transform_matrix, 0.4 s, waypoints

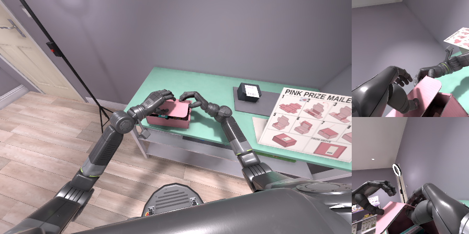R 507 -120 959, 10 97 -23, 76 7 64, 6, tips 12 35 124, 21 54 123, 4 58 124, -12 59 122, -28 58 109. L 469 -53 988, 41 -62 -67, -36 56 -75, 47, tips 15 -18 124, 21 -80 126, 4 -80 125, -13 -81 121, -27 -82 109. Base. Head -10 50. Camera 82 -14 1389, 61 -11 -79, -17 -98 1
right matrix: -0.639 0.762 0.101 0.507 0.239 0.072 0.968 -0.120 0.731 0.643 -0.228 0.959; gripper: 0.006; thumb: 0.012 0.035 0.124; index: 0.021 0.054 0.123; middle: 0.004 0.058 0.124; ring: -0.012 0.059 0.122; little: -0.028 0.058 0.109
left matrix: -0.836 -0.365 0.411 0.469 -0.549 0.558 -0.622 -0.053 -0.002 -0.745 -0.667 0.988; gripper: 0.047; thumb: 0.015 -0.018 0.124; index: 0.021 -0.080 0.126; middle: 0.004 -0.080 0.125; ring: -0.013 -0.081 0.121; little: -0.027 -0.082 0.109
base: 0.000 0.000 0.000
head: -0.174 0.874

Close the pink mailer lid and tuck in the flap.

right matrix: -0.661 0.742 0.109 0.507 0.251 0.083 0.964 -0.120 0.707 0.665 -0.241 0.961; gripper: 0.000; thumb: 0.018 0.063 0.111; index: 0.020 0.048 0.121; middle: 0.004 0.051 0.120; ring: -0.012 0.053 0.120; little: -0.027 0.056 0.109
left matrix: -0.836 -0.366 0.409 0.491 -0.549 0.559 -0.621 -0.062 -0.002 -0.744 -0.668 0.966; gripper: 0.060; thumb: 0.015 -0.005 0.124; middle: 0.004 -0.079 0.125
